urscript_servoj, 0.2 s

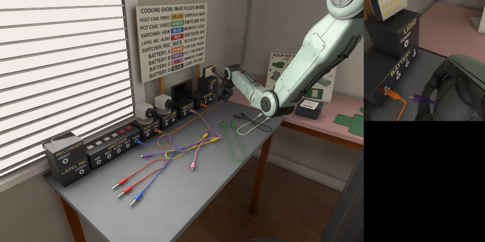R joints 41 23 76 -8 -65 63, 598 -438 78, 45 16 -88, -4 -98 -20, 0, tips 22 41 129, 25 66 130, 8 54 76, -13 52 67. Torso joints 724. Base. Camera 115 727 635, 46 -75 -48, -85 -52 1
servoj([0.7212, 0.3974, 1.3342, -0.1319, -1.1386, 1.1039])
rq_move(254)
set_thumb([0.022, 0.041, 0.129])
set_index([0.025, 0.066, 0.130])
set_middle([0.008, 0.054, 0.076])
set_ring([-0.013, 0.052, 0.067])
set_torso([0.724])
set_base([0.000, 0.000, 0.0000])

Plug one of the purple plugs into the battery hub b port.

servoj([0.7320, 0.5045, 1.1640, -0.1726, -1.0848, 1.1790])
rq_move(255)
set_thumb([0.025, 0.064, 0.116])
set_index([0.030, 0.045, 0.116])
